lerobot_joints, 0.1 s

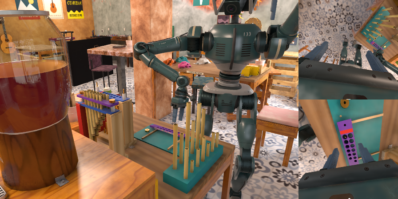R joints 81 62 -123 131 -138 67 16, 319 -260 97, 22 -9 -97, 90 -36 24, 56. L joints 142 15 -124 54 -41 108 -149, 492 162 612, 0 0 -100, 0 -100 0, 110. Torso joints 424. Base. Camera 1423 -69 615, -90 -28 -34, -29 96 -2
{"right_j1.pos": 80.5, "right_j2.pos": 62.5, "right_j3.pos": -123.2, "right_j4.pos": 131.4, "right_j5.pos": -138.3, "right_j6.pos": 66.8, "right_j7.pos": 16.2, "right_grip.pos": 51, "left_j1.pos": 142.3, "left_j2.pos": 15.3, "left_j3.pos": -124.1, "left_j4.pos": 53.9, "left_j5.pos": -41.1, "left_j6.pos": 108.2, "left_j7.pos": -149.0, "left_grip.pos": 100, "t1.pos": 424.4, "forward.pos": 0.0, "left.pos": 0.0, "turn_left.pos": 0.0}

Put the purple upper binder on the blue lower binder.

{"right_j1.pos": 80.3, "right_j2.pos": 62.2, "right_j3.pos": -123.2, "right_j4.pos": 130.8, "right_j5.pos": -138.3, "right_j6.pos": 66.5, "right_j7.pos": 16.1, "right_grip.pos": 51, "left_j1.pos": 142.2, "left_j2.pos": 15.3, "left_j3.pos": -124.1, "left_j4.pos": 53.9, "left_j5.pos": -41.1, "left_j6.pos": 108.2, "left_j7.pos": -149.0, "left_grip.pos": 100, "t1.pos": 424.4, "forward.pos": 0.0, "left.pos": 0.1, "turn_left.pos": 0.0}
